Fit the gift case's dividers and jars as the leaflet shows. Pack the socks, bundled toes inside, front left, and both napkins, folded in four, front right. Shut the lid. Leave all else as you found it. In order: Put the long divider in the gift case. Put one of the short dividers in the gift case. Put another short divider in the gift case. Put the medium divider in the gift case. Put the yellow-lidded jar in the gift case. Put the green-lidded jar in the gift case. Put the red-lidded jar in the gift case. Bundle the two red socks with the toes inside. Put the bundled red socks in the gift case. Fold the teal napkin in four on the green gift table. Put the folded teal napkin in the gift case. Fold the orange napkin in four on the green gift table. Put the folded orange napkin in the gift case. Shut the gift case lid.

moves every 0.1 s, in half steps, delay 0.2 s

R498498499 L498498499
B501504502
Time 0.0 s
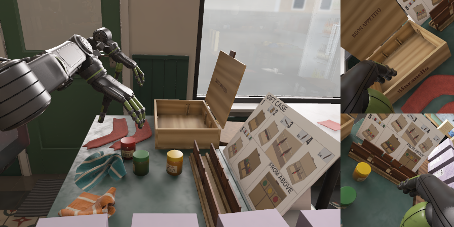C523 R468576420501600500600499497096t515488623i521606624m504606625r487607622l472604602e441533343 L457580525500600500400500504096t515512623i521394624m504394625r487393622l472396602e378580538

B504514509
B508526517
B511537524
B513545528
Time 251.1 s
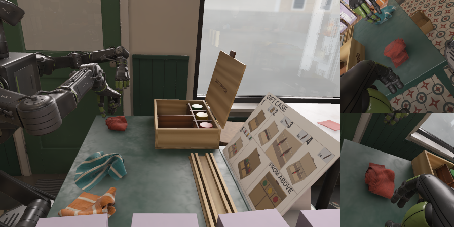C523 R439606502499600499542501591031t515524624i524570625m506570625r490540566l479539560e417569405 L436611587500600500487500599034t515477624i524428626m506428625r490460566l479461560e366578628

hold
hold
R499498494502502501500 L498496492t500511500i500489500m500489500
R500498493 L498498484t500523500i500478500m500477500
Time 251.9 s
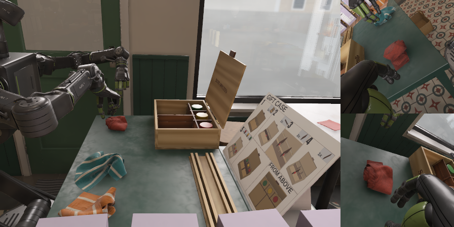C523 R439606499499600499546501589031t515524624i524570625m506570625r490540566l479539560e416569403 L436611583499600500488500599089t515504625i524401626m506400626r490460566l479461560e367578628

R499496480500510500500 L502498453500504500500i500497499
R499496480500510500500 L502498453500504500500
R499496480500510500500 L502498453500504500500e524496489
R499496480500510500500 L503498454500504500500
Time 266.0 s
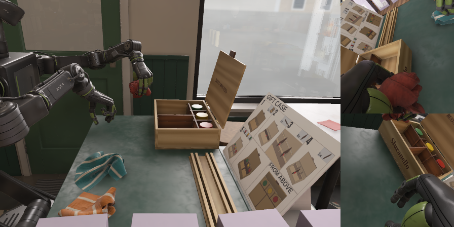C523 R439603478499600500577501564031t515524624i524570625m506570625r490540566l479539560e404567388 L470594540500600500445500583012t515471624i524445625m506444625r490460565l479461558e402571603

L545500512498476496500
L546502513498476496500
L546504513499476497500
L547504512498476496500
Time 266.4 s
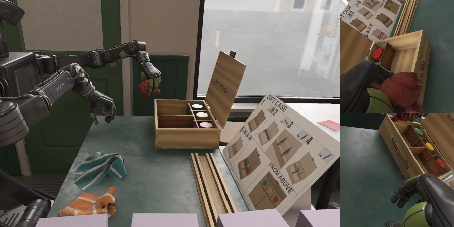C523 R439603478499600500577501564031t515524624i524570625m506570625r490540566l479539560e404567388 L481595543501600499430502572012t515471624i524445625m506444625r490460565l479461558e404570600

L546504513498476496500
L546504513499478494500
L546504513499478494500
L546504511498476496500
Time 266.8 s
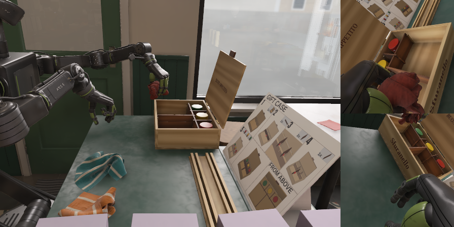C523 R439603478499600500577501564031t515524624i524570625m506570625r490540566l479539560e404567388 L491596545503600498420503560012t515471624i524445625m506444625r490460565l479461558e407569596

L543506511498476496500
L537514510498480496500
L531524508499484497500
L524536506499488497500
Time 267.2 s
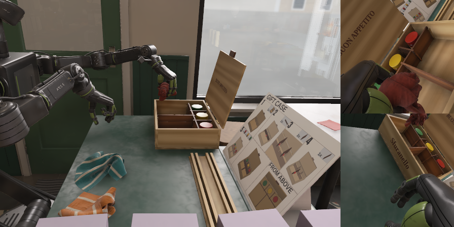C523 R439603478499600500577501564031t515524624i524570625m506570625r490540566l479539560e404567388 L502598548506600497410507543012t515471624i524445625m506444625r490460565l479461558e410569590

L517546504499492497500e503516492
Re501494503 L507554504
L502560504
L499566502
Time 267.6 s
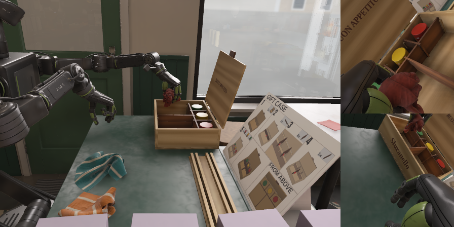C523 R439603478499600500577501564031t515524624i524570625m506570625r490540566l479539560e404567388 L507606549507600497407508536012t515471624i524445625m506444625r490460565l479461558e412572587

L500566500
L500560500
L498552499
L497538501
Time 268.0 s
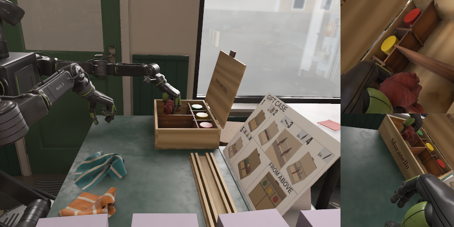C523 R439603478499600500577501564031t515524624i524570625m506570625r490540566l479539560e404566388 L508622549508600497407508536012t515471624i524445625m506444625r490460565l479461558e411579587

L497522501
L498508499
L498500499
hold
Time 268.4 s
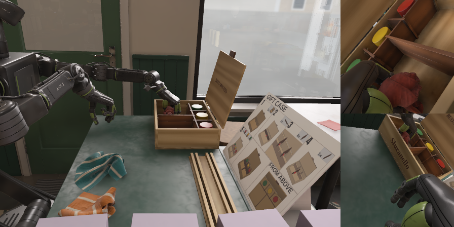C523 R439603478499600500577501564031t515524624i524570625m506570625r490540566l479539560e404567388 L508630549508600497407508536012t515471624i524445625m506444625r490460565l479461558e411583586

hold
L497498501t500501500i500498500m501498500
L497500501t500512501i501483502m501484502r500500501l500500501
Lt500524501i501473502m500474502
L497500501t500525500i500472500m499473500r500500501
Li499478498m499478498
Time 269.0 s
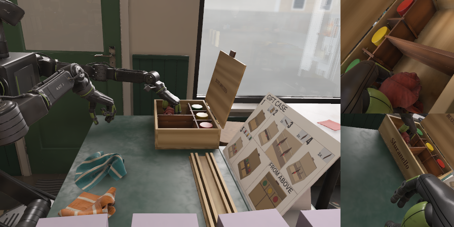C523 R439603478499600500577501564031t515524624i524570625m506570625r490540566l479539560e404567388 L508630549508600497407509536021t515475625i524439626m507438626r490460565l479461559e411584586

Lm500488498
hold
hold
hold
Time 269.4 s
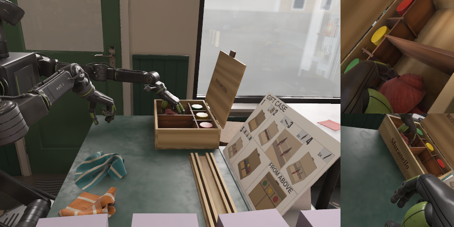C523 R439603478499600500577501564031t515524624i524570625m506570625r490540566l479539560e404567388 L508630549508600497407509536076t515499625i524408626m506408626r490460566l479461559e411584586

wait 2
Lt500498500i500502500m500502500
Lt501493501i500504501m500504500r500500498l500499498
Lt501491501i499505501m500505500r500500497l501500497
Lt500494500r500500497l501500497
Lt500499500i500501500m500501500r500500497l501500498
Lt500502499r500500497l500500498
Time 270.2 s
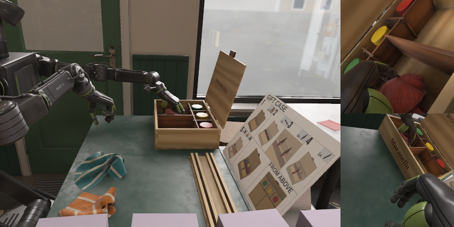C523 R439603478499600500577501564031t515524624i524570625m506570625r490540566l479539560e404567388 L508630549508600497407508536069t515494626i524410626m506410625r490460564l479461558e411584586

Li500500499r500499498l500499499
Lt500502499
Lt500501500i500501500m500501500r500499501l500500501
L497490501i500502500m500502500r499500502
L497482501l500500502
L497470501r500500502l500500502
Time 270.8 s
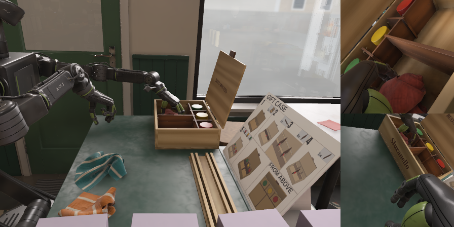C523 R439603478499600500577501564031t515524624i524570625m506570625r490540566l479539560e404567388 L508630549508600497407509536068t515494624i523412626m506412625r491459561l479460555e411584586

L498460499
L498452499
L497448501r500500501
L497446501t500505500i500493500m500493500r500500502l500500502e506470499
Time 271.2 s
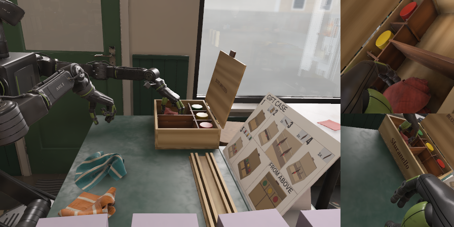C523 R439603478499600500577501564031t515524624i524570625m506570625r490540566l479539560e404567388 L508625549508600497407509536066t515495625i523414625m506413625r490459563l478460557e411581587

L497446501e503468499
L496448502
L494450501l501501501
L489454502502502501500r500501501
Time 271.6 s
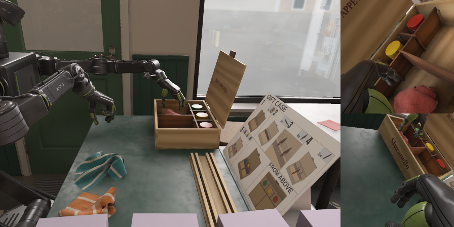C523 R439603478499600500577501564031t515524624i524570625m506570625r490540566l479539560e404567388 L508614549508600497407509536075t515498625i523408626m506408626r490459565l478460559e412575587

L482458505501504503500
L476462508501508503500
L470466509502510504500
L462472511504512505500
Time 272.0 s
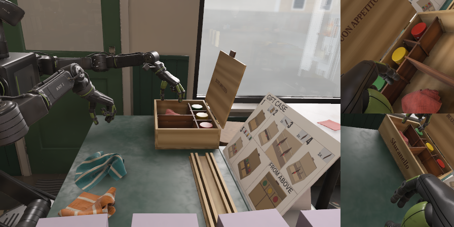C523 R439603478499600500577501564031t515524624i524570625m506570625r490540566l479539560e404567388 L506604550507600497407507537078t515500625i523407626m506407625r490460566l479461560e411571588

L458474513503512507500
L459476512501512506500
L463480509501512506500
L471486508501508506500
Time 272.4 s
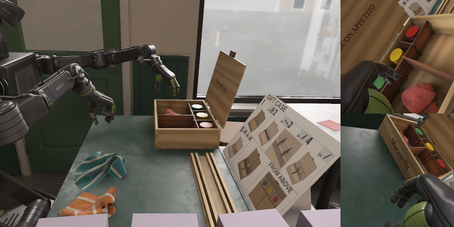C523 R439603478499600500577501564031t515524624i524570625m506570625r490540566l479539560e404567388 L499598552503600499411503545078t515500625i523407626m506407625r490460566l479461560e409569593

L481490504501506503500
hold
hold
hold
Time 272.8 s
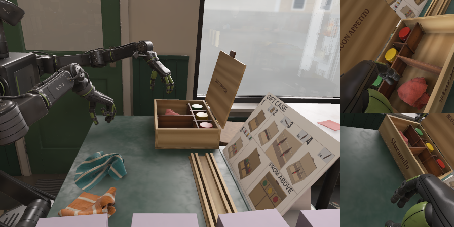C523 R439603478499600500577501564031t515524624i524570625m506570625r490540566l479539560e404567388 L493595554500600500414500551078t515500625i523407626m506407625r490460566l479461560e406568597

B500497500
L497498501 B499488500
B497475500
B495462500
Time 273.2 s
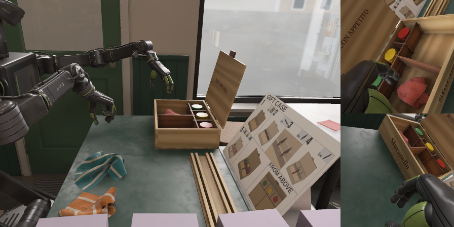C523 R439603478499600500577501564031t515524624i524570625m506570625r490540566l479539560e404567388 L493595554500600499414500551078t515500625i523407626m506407625r490460566l479461560e406568597

B494452500
B494446500
B493443500
B493444500
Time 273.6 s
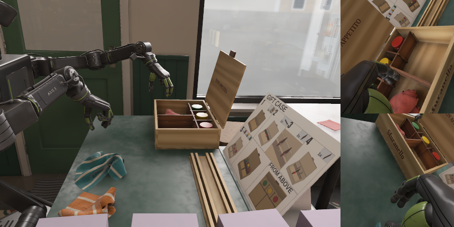C523 R438603463499600500577501563031t515524624i524570625m506570625r490540566l479539560e403567372 L492595538500600499414500551078t515500625i523407626m506407625r490460566l479461560e406568581

B494447500
B495454500
B496465500
L498500506500500500500 B497477500
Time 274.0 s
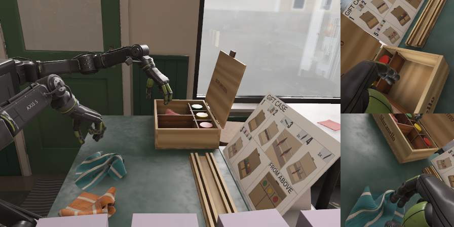C523 R437603437499600500577501564031t515524624i524570625m506570625r490540566l479539560e403567347 L491595513500600500414500551078t515500625i523407626m506407625r490460566l479461560e405568557

B499490500
hold
hold
hold
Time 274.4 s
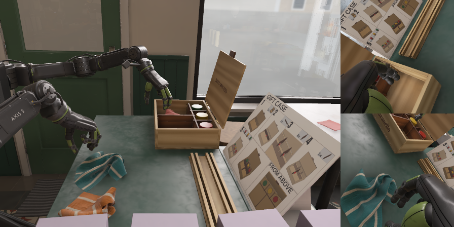C523 R437603426499600500577500564031t515524624i524570625m506570625r490540566l479539560e403566337 L490595501500600500414500551078t515500625i523407626m506407625r490460566l479461560e404568545

hold
hold
hold
hold
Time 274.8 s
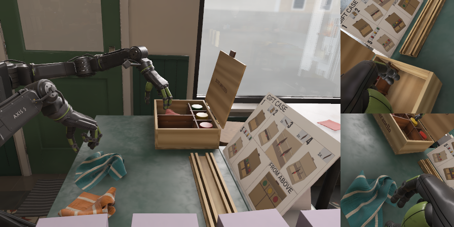C523 R437603427499600500577501564031t515524624i524570625m506570625r490540566l479539560e402567337 L490595503500600500414500551078t515500625i523407626m506407625r490460566l479461560e404568546

hold
R498500499500498500500t500502500m500499500 L489498498500504500500t500492500i500509500m500509500
R498500499500494500500t500507498i499497499m500497499r500500499l500500499 L481498492498506499500t500490500i500511500m500512500
R498502496500488500500t500503500i499499500m500499500r500499500 L470498490498512496500t500490500i500511500m500512500
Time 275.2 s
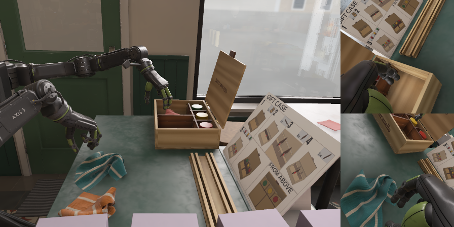C523 R437603427499600500577501564031t515524624i524570625m506570625r490540566l479539560e402567336 L490595502500600500414500551078t515500625i523407626m506407625r490460566l479461560e404568545

R499504494501484498500t500498500i500499500r500500501l501500500 L459498485498516496500t500491500i500511500m500512500
R500508493501480498500r500500501l500500501 L452498483498520496500t500491500i500511500m500511500
R500508493500478500500 L445498481495522497500t500491500i500505500m500505500
R500508493500478500500 L445498481495522497500t500500499i500502499m500502499
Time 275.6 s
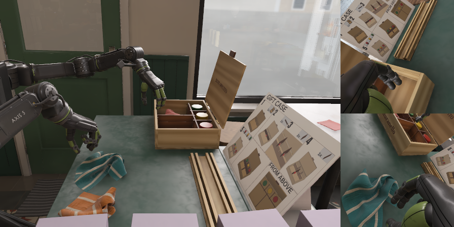C523 R437604426500600500572500570026t515528624i523568625m506568625r490540566l479539559e401568335 L485595500502600499419502558052t515488625i523421626m506421626r490460566l479461560e401570550

R498508492500478500500 L447500479495524497500t500491498i500507499m500507498r500499498l500499498
R500508493500478500500 L449502479495524497500t500496500i500502500m500502500r500500499l500500499
R500506493500478500500 L454504482495522497500t501486498i500506499m500505499r500500498l500500498
R500506493500478500500 L459508483495522497500t500498500i501500500m500499500r500500501l500500501
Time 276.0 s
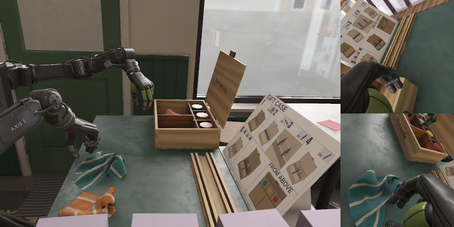C523 R437607424500600500559500581028t515525624i524568625m506568625r490540566l478539560e399570333 L473595496505600495430507571037t515481624i523429625m506429625r490460566l479461560e396573556

R498508492500478500500 L463512480492522497500t499503501i500498501m500497501e488512511
R498508492500478500500 L465514480492522497500i500496501
R500508493500478500500 L469516482492522497500
R500508493500478500500 L470518483492522497500
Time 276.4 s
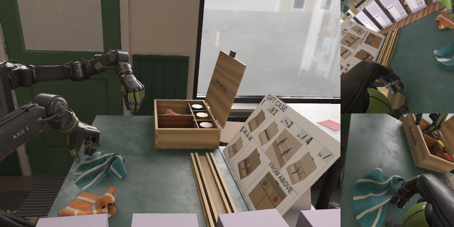C523 R438608423499600500544501590028t515525624i524568625m506568625r490540566l478539560e398571332 L464597491506599490443512582028t515474624i524431625m506431625r490460566l479461559e392577559

R500508493501478498500 L470518483492522497500
R500508493501478498500 L470518483492522497500
R498508492500478500500 L469518482492522497500
R498508492500478500500 L469516482492522497500
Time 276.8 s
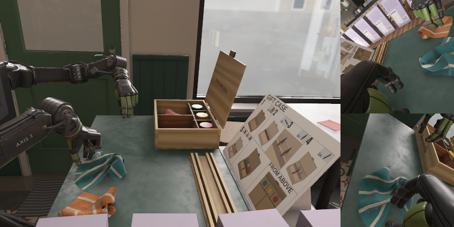C523 R438611421500600500528500596028t515525624i524568625m506568625r490540566l478539560e397573332 L458601487506598483458518589034t515477625i524429626m506428625r490460566l479461560e390581561

R500508493500478500500 L470518483491522499500
R500508493500478500500 L472518481491522499500
R500508493500478500500e507502507 L470518480492522497500
R500508493500478500500e507502507 L469518482492522497500
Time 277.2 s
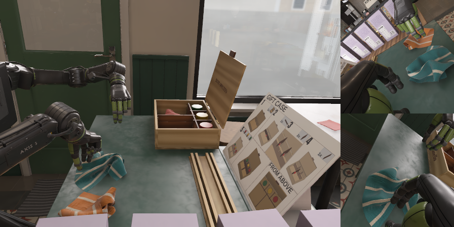C523 R438613419500600500512500599028t515525624i524568625m506568625r490540566l478539560e398575332 L451606483504597476474524593034t515477625i524429626m506428625r490460566l479461560e388586561

R498508492500478500500e507504507 L470518483492522497500
R498506492500480500500 L475516484492520497500
R500506493500482500500 L477514485494518498500
R499504497500488500500 L482510491496512499500
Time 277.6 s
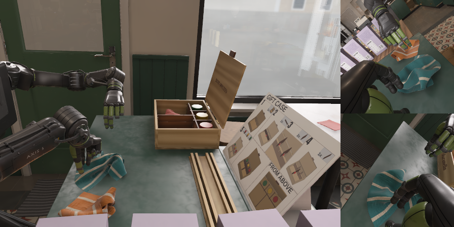C523 R439615418500600500494500600028t515525624i524568625m506568625r490540566l478539560e399576333 L445610479502595469491531595034t515477625i524429626m506428625r490460566l479461560e388591560

R499502497500492500500 L487506494497508498500
L492500497498504499500
hold
R497498501 L498498499
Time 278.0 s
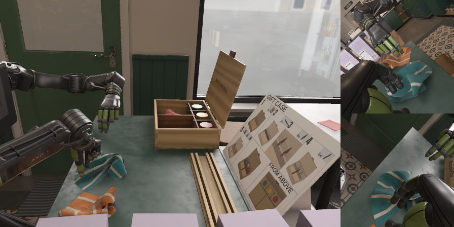C523 R439616416500600500484500599028t515525624i524568625m506568625r490540566l478539560e400577335 L441612476500594466501534594034t515477625i524429626m506428625r490460566l479461560e387594559

hold
Rt500503500i500497500m500497500 Lt500498500i500502500m500502500
Rt500506499i499498500m500497499r500500499l501500499 L498498499500498500500
R499500502t500503500i500498500m500498500r499500500l501500500 L497498498502496501500
R499502502t500507499i500497499m500496499r500500499l500500499 L498500496504492501500
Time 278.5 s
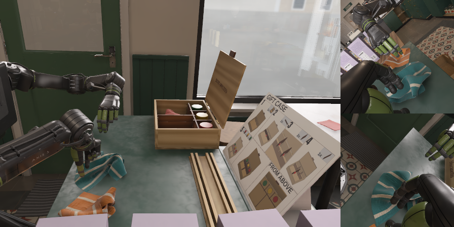C523 R439616416500600500484500599025t515527624i524566625m506567625r490540566l478539560e400577335 L441612476500594466501534594032t515476625i524430626m506429625r490460566l479461560e387594559

R499504502t500499501i500499501m500500501r500500501l500499500 L497500493504490501500
R499504502t500506499i500497500m500497499r500500499l500500499 L495500492503488502500
R499504502t500497501i500501501m500501501r500500501l501500500 L498500492503486502500
R499504502i500501500 L498500492504484501500
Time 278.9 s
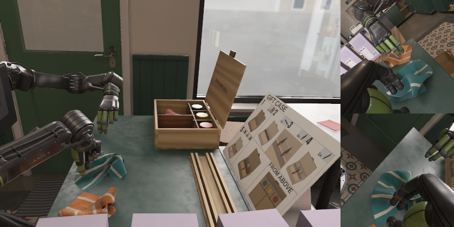C523 R439617417500600500484500599019t515531624i524565625m506564625r490540566l479539559e400578335 L441613475501595468495532595030t515475625i524431625m506430625r490460566l479461560e387593560

R499504502l500500501 L497500491504484501500
R498504503m500501500 L497500491504486501500e498486506
R499506504 L497498491503486502500
R499506504503500499500 L497500491503484502500
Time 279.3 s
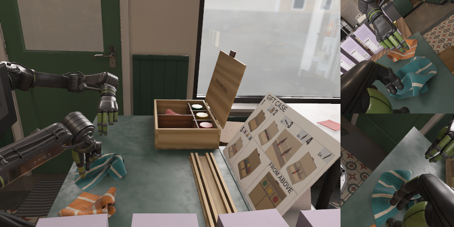C523 R439619417500600500484500599021t515529624i524565625m506565626r490540567l479539560e400578335 L440614473503596471483529594030t515475625i524431625m506430625r490460566l479461560e386592561

R499504502 L497500491506484502500
R499502502 L497500491506486502500
R499504502 L497500491503486502500
R498506503 L497500493503486502500
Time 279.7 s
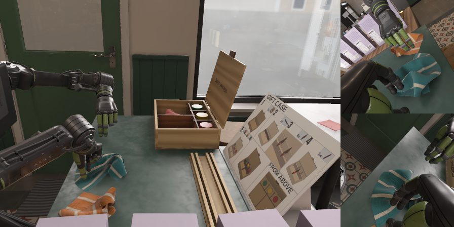C523 R439620418500600501484499599022t515529624i524565625m506565625r490540567l478539560e400579335 L440614471505597476472525593030t515475625i524431625m506430625r490460566l479461560e386590562

R499504504 L495498492504486501500
R499504504 L497500491504484501500
R499506502 L497500491503484502500
R499506502 L497500491503486502500
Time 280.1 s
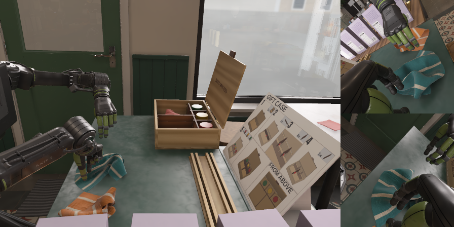C523 R440621419500600501484499599022t515529624i524565625m506565625r490540567l478539560e401580336 L440614469506598479461522590030t515475625i524431625m506430625r490460566l479461560e387588562

R499504502 L497500491504486501500
R499504502 L497500491506486502500
R499504502502500501500 L497500491505486503500
R499504502 L499500490503486502500
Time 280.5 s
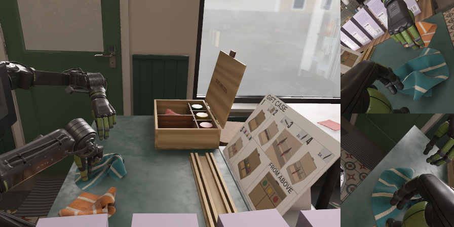C523 R440623419500600502484498599022t515529624i524565625m506565625r490540567l478539560e401580336 L440615467506598483451518585030t515475625i524431625m506430625r490460566l479461560e388587561

R499504502 L498500492504486501500
R497504501 L497500491504484501500
R497504501 L497500491504484501500
R498506499 L497500491505486503500e516492487
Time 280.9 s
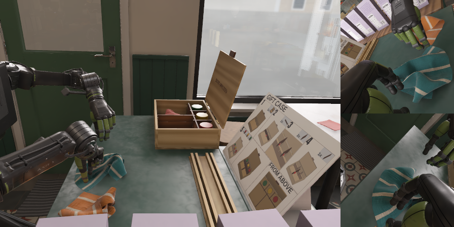C523 R440625419499600502484498599022t515529624i524565625m506565625r490540567l478539560e401581336 L439615465506599487442514580030t515475625i524431625m506430625r490460566l479461560e391587559

R500506500501500498500 L497500491505486503500e517492485
R499506502 L497500491504486501500e515494484
R499504502 L497500491504486501500
R497504501 L498500492503486502500
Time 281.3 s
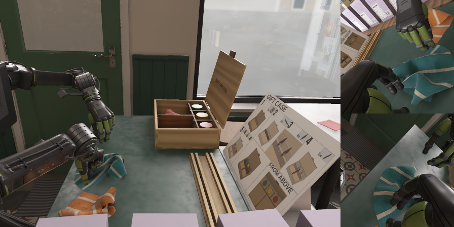C523 R440626419500600503484497599022t515529624i524565625m506565625r490540567l478539560e401582336 L439616463506599491433510573030t515475625i524431625m506430625r490460566l479461560e394586556

R497504501 L497502493503484502500
R497504501 L496504495503484502500
R499506502 L498506496503486502500
R499506502 L499510497503486502500
